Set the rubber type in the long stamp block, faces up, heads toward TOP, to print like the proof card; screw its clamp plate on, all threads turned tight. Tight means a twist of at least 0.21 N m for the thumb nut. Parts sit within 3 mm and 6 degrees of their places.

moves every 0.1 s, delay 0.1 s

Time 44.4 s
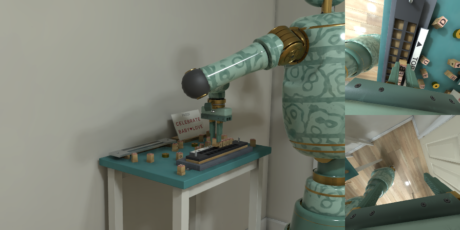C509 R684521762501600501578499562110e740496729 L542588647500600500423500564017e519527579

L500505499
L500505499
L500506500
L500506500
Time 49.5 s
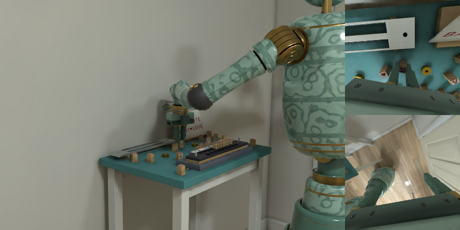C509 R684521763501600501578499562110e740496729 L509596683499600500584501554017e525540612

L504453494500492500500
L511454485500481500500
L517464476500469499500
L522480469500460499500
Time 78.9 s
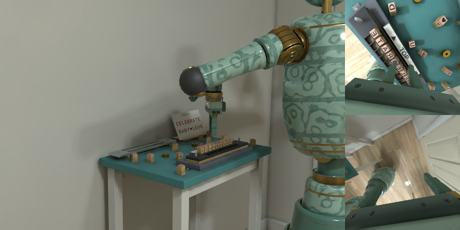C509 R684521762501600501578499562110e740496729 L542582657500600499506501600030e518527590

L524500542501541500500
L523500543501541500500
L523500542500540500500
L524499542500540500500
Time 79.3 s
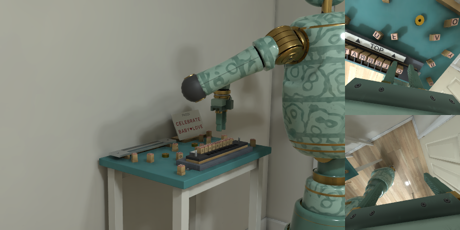C509 R684521762501600501578499562110e740496729 L552582675500600499560501580030e521534610

L524500542501540500500
L522504541501538500500e522515540
L521510537501535500500
L514519525501524500500
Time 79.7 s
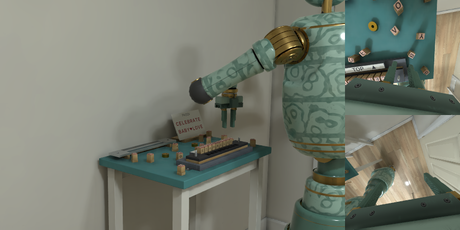C509 R684521763501600501578499562110e740496729 L561584692499600499593501536030e530539628

L507525513501513500500
L502523504501505500500
L500515501
hold
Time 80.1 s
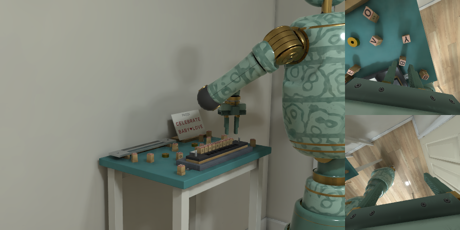C509 R684521762501600501578499562110e740496729 L563592696499600499597501524030e535544630

L500501499
hold
hold
hold
L500506500
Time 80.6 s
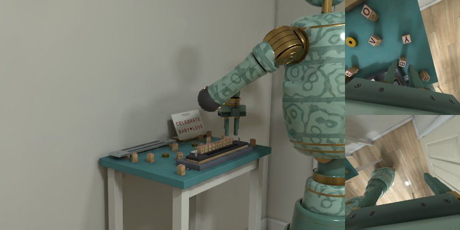C509 R684521762501600501578499562110e740496729 L563593696499600500597501524030e535545629

L500511499
L500513499
L500511499
L500508500
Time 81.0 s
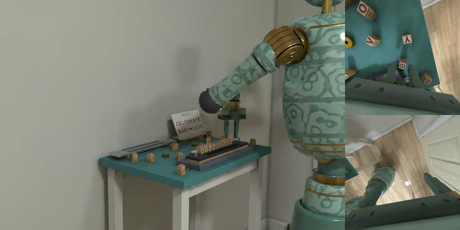C509 R684521762501600501578499562110e740496729 L563597696499600500597501524030e537547628

L500505500
L500502500
hold
hold
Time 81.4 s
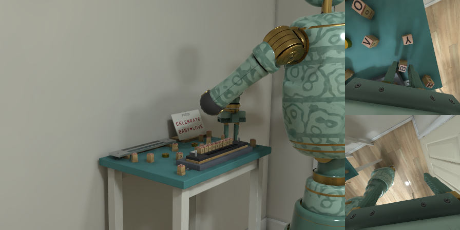C509 R684521763501600501578499562110e740496729 L563599696499600500597501524030e537548628

L500499500500500500470
hold
hold
L500500499
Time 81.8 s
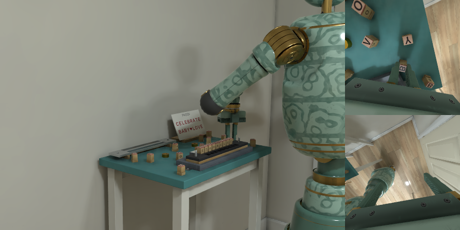C509 R684521763501600501578499562110e740496729 L563599695499600500597501524017e537548628

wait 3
L500491500
L500479499500499500500
L500462498500495500500
L500452494500489500500
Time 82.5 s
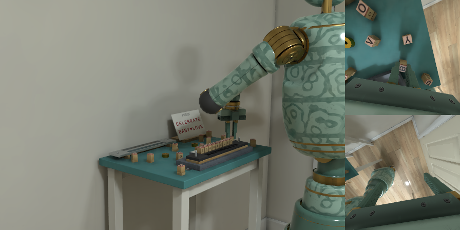C509 R684521763501600501578499562110e740496729 L563593695499600500597501526017e534544629

L500457486500475500500e479472499
L500470478499462499500e480476492
L500484473499453499500e482481485
L500494471499450499500e484485482
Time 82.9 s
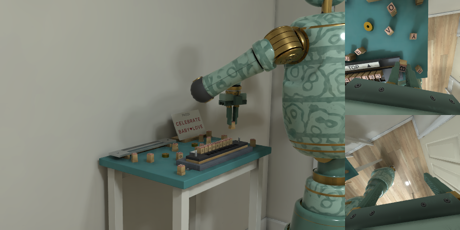C509 R684521763501600501578499562110e740496729 L563578689499600501579500561017e526534627

L501499470499448499500e486488480
L501501471499448500500e487489480
L500500471499448500500e489489480
L500500471499448500500e490490479
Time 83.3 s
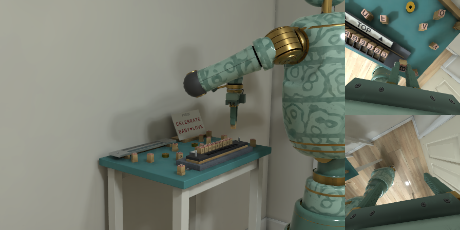C509 R684521763501600501578499562110e740496729 L563577677499600500517500599017e520529618

L500499471500448499500
L500500472500449500500
L500504475499454500500
L501509478499460500500
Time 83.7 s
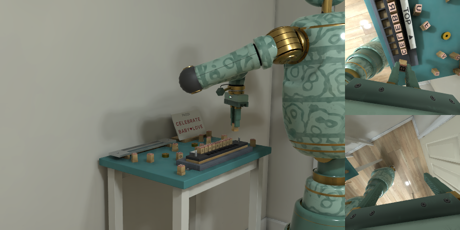C509 R684521762501600501578499562110e740496729 L563577666499600501447499585017e517525609

L501518486500475499500
L500524493500489500500
L500521498
L500513500
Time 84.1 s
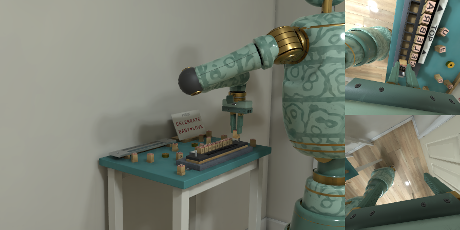C509 R684521762501600501578499562110e740496729 L563585661499600500423500564017e518529605

L500505500
hold
hold
hold
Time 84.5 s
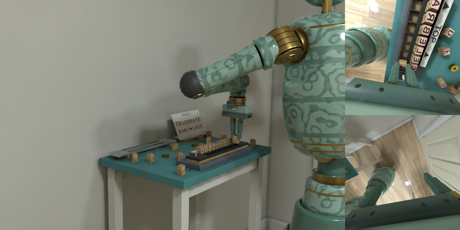C509 R684521763501600501578499562110e740496729 L563588661499600500423499564017e518530604

hold
L500501500
L500503500500500499500
L501505500
L500505500
L500505500
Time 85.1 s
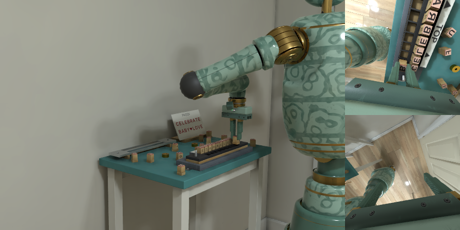C509 R684521762501600501578499562110e740496729 L563589661500600500423500564017e519531604

L500505500
L501506499
L501505499
L500503500
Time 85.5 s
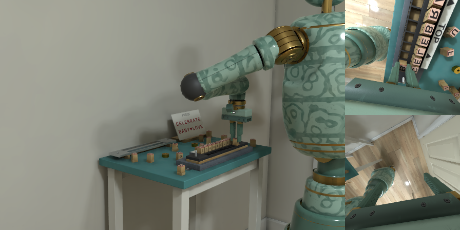C509 R684521763501600501578499562110e740496729 L563592661500600500424500564017e519532604

L500501500500500500510
L500500500500500500504
hold
hold
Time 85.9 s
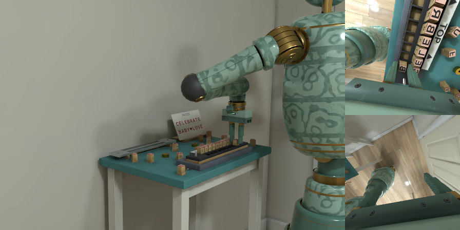C509 R684521762501600501578499562110e740496729 L563592661500600500424500564021e519532604

hold
hold
L500490500
L499481502500500500509
L496475512
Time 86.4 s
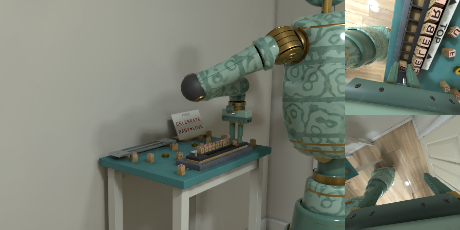C509 R684521762501600501578499562110e740496729 L563591661500600500424500564021e519531604

L493475525500499500500e498490522
L488484542500498500500
L484495555500498500500
L483499561500498501500
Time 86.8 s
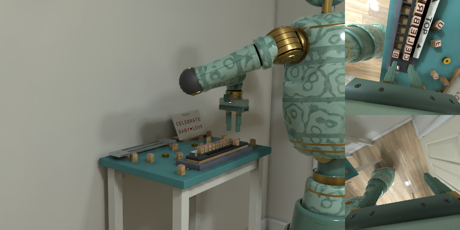C509 R684521762501600501578499562110e740496729 L559582674500600500422500563030e519527616

L483500562500498501500
L483500561501498500500
L482500562501497500500
L481500562
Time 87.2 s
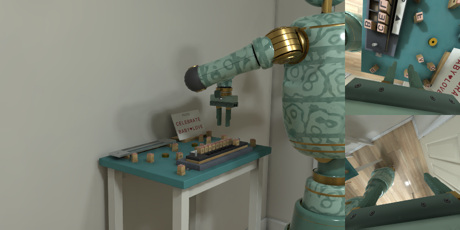C509 R684521762501600501578499562110e740496729 L552582699501600499420501561030e526526635

L482500561501498501500
L483503557501498501500
L485506553502498501500
L488516539
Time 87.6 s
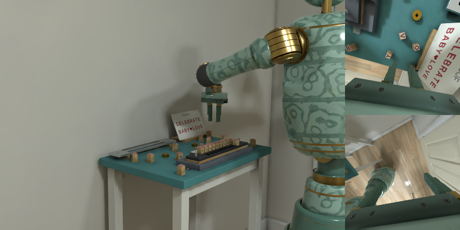C509 R684521763501600501578499562110e740496729 L545582724501600499419502558030e541524655

L493525525501499502500
L496526512
L498518504
L498510500
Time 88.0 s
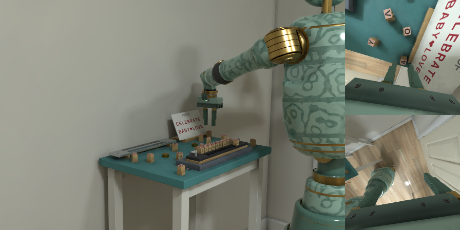C509 R684521763501600501578499562110e740496729 L543590733500600499418501557030e552523662

hold
hold
hold
L500506500
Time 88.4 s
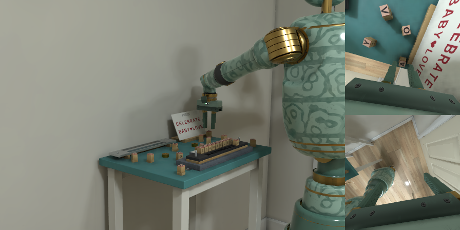C509 R684521763501600501578499562110e740496729 L543592733499600500418500557030e553524663

L499512499
L500514499
L500512500
L500509500501500500500
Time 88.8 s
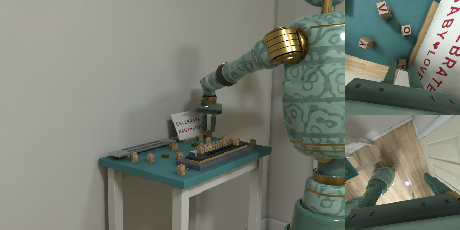C509 R684521763501600501578499562110e740496729 L543596733499600499418500557030e555525663

L500505500
L500502499
hold
hold
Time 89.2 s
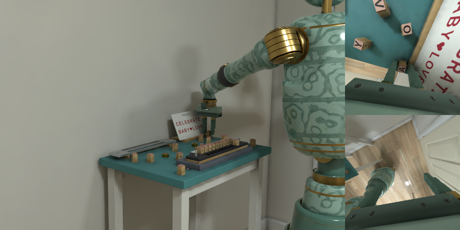C509 R684521763501600501578499562110e740496729 L543599733500600500418499557030e556526664

L500499500500500500470
hold
hold
hold
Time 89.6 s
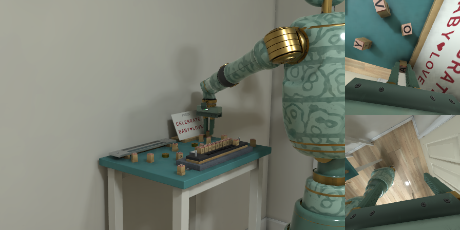C509 R684521763501600501578499562110e740496729 L543599733499600500418499557017e556526664

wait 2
L500490499
L500478499500501500500
L500461496500505500500
L502450490500511499500
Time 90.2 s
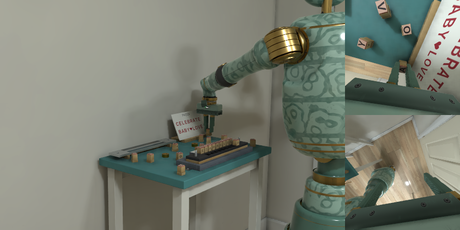C509 R684521763501600501578499562110e740496729 L543595733499600500418499557017e553526662

L504455478499525499500
L507470468499538500500
L509486461499546500500
L509496459499549499500
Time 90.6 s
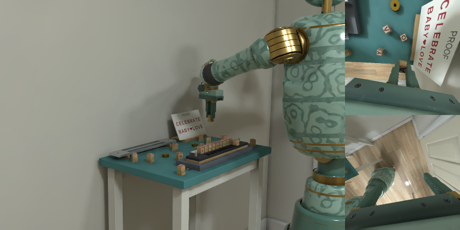C509 R684521763501600501578499562110e740496729 L545577723499600501448498586017e536525649

L509499458499550499500
L510500458499550500500
L510500457499550500500
L510501458499550500500
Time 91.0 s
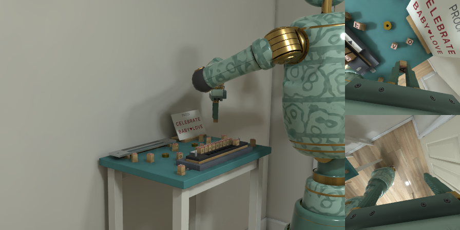C509 R684521763501600501578499562110e740496729 L548577706499600501516499599017e528530635

L510501458499550500500
L510501459499550499500
L509500458499550500500
L510500458499550500500
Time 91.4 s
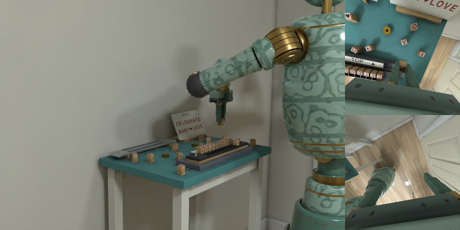C509 R684521763501600501578499562110e740496729 L552577689499600501577500564017e523533622

L510500458499550500500e496508469
L510501458499551499500e498509468
L509501458499551500500e499508467
L509501459499550500500e500506467
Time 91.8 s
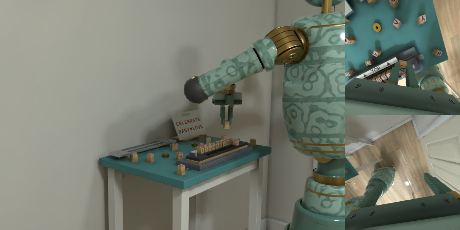C509 R684521763501600501578499562110e740496729 L556577672499600501600501497017e522536608

L509504462499546500500e502507468
L508510466499540500500e505510470
L505519478499525500500e510515476
L503526490499512500500
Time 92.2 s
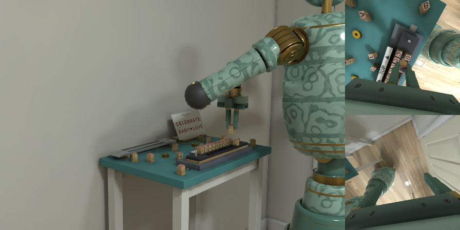C509 R684521762501600501578499562110e740496729 L559580657499600500580501440017e524540596

L501523497
L500514500
L500506500
hold
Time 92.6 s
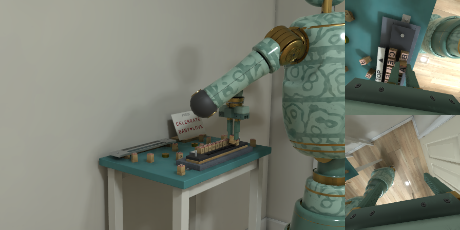C509 R684521762501600501578499562110e740496729 L559588656499600499576500435017e527544593

hold
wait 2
L500501500
L500503500501500499500
L501504500
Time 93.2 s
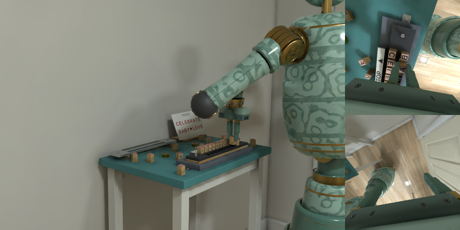C509 R684521763501600501578499562110e740496729 L559589656499600500576500436017e528545592

L500505500
L500506500
L500506500
L501505500
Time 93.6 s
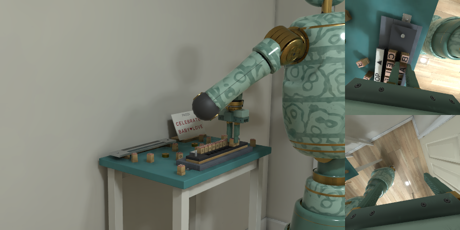C509 R684521763501600501578499562110e740496729 L560591656500600500576500436017e529546591

L500505500
L500503499
L500501499500500500510
L500500499500500500504
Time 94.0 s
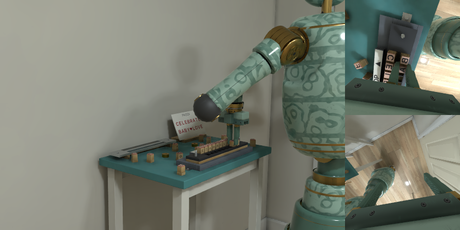C509 R684521762501600501578499562110e740496729 L560593656500600500576500436027e529547591

hold
hold
L500499500
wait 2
L500498500
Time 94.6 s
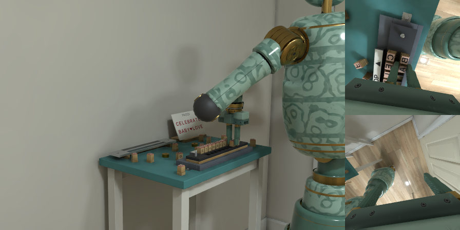C509 R684521762501600501578499562110e740496729 L560593656500600500576500436021e529547591

L500491500
L501482501500499500500
L504475505500491500500
L508474510500481500509
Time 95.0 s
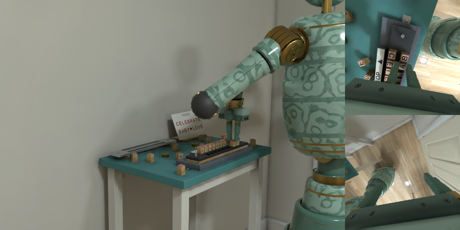C509 R684521762501600501578499562110e740496729 L560588657500600500578500437021e528545592

L513482517500467500500
L517493523499456500500
L519499526499450500500e503499539
L519499526500449500500e505500537
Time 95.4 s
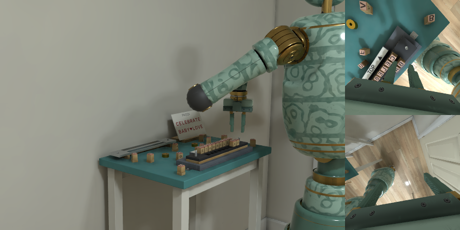C509 R684521762501600501578499562110e740496729 L566582664499600500599501483030e524541604

L519499525500450500500e506498535
L520500526500449499500
L519500526500450500500
L520500526500449500500
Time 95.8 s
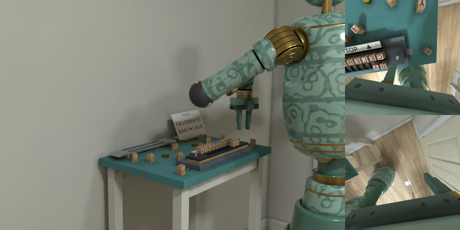C509 R684521762501600501578499562110e740496729 L574582677499600499580501560030e528539623

L520499526501449500500e511494532
L519500526501450500500e513496530
L519503525501451500500e514497527
L517508523500455500500e515499523
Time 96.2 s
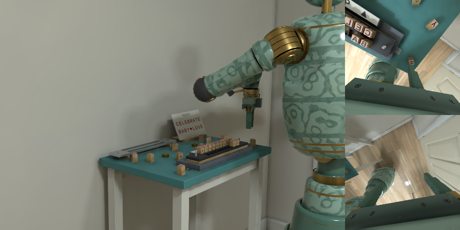C509 R684521762501600501578499562110e740496729 L582582686499600500530500596030e531537634

L513518517500467499500
L507526509501481500500
L502523502501492500500
L500514500
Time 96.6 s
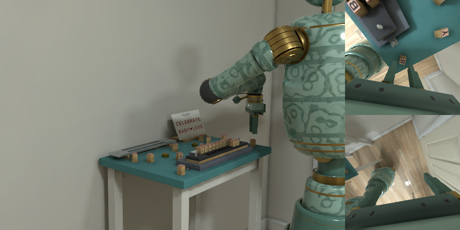C509 R684521763501600501578499562110e740496729 L586591692499600500488500599030e538540639

L500506500
hold
hold
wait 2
L500505499
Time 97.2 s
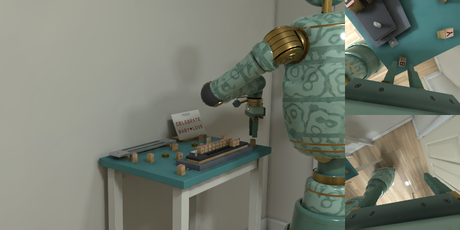C509 R684521763501600501578499562110e740496729 L586593693499600500488500599030e538541638

L500511499
L500513499
L500511500
L500508500
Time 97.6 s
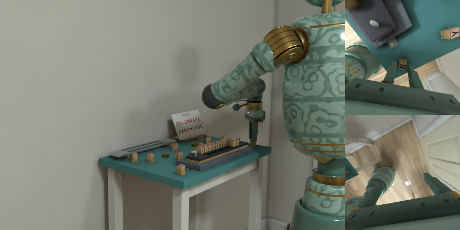C509 R684521762501600501578499562110e740496729 L586597692499600500488500599030e539544637

L501505499500501500500
hold
L500500500
L500500500500500500470
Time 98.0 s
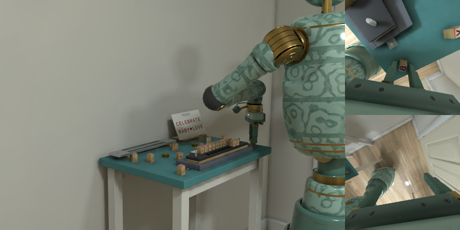C509 R684521763501600501578499562110e740496729 L586599692499600500489500599030e540545637

hold
hold
L500499500
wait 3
L500491499
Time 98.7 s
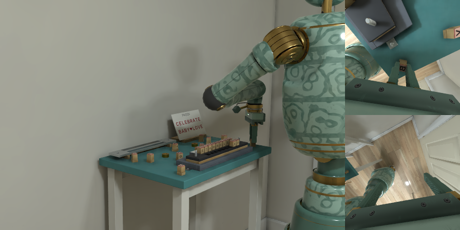C509 R684521763501600501578499562110e740496729 L586599692499600500489500599017e540545637

L500480499
L498464498500504500500
L496454494500509500500e484474507
L490457486500522500500e481477498
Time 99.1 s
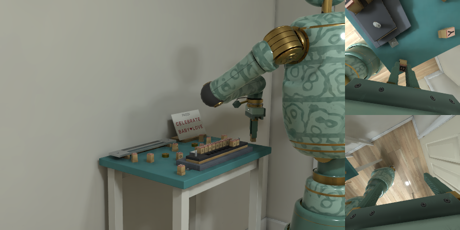C509 R684521763501600501578499562110e740496729 L586588692499600501493499600017e536537639

L484468478499535500500e480485486
L480483473499544500500e482495476
L478494471499548500500e485504469
L478500470500549500500e488509465
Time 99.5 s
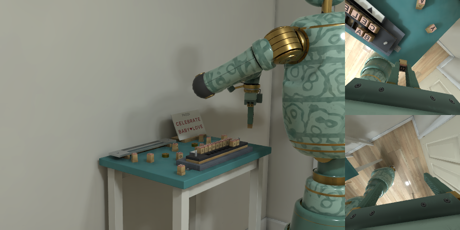C509 R684521763501600501578499562110e740496729 L579577683500600500542500591017e528535631

L478500470500549501500e489508463
L479500470500548501500e491507463
L479500470499549501500e493507462
L479500471499548500500
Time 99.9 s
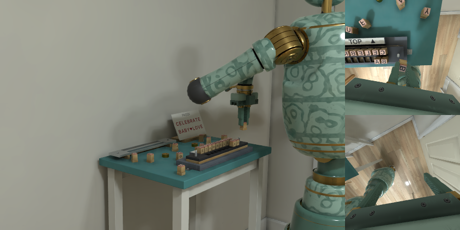C509 R684521763501600501578499562110e740496729 L570577671500600501590500543017e524538615

L478500472500549500500
L478500471500549500500
L479501471500547501500e501504459
L481505474500543501500e505506461
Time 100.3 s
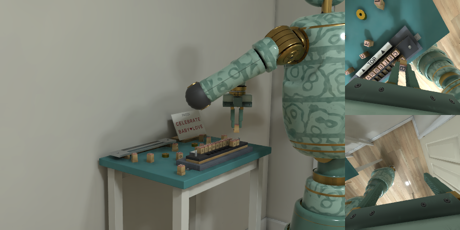C509 R684521763501600501578499562110e740496729 L562577661500600500599500483017e523539602

L484510478500537500500e509508465
L490518487500523500500
L496524494500510501500
L499520499
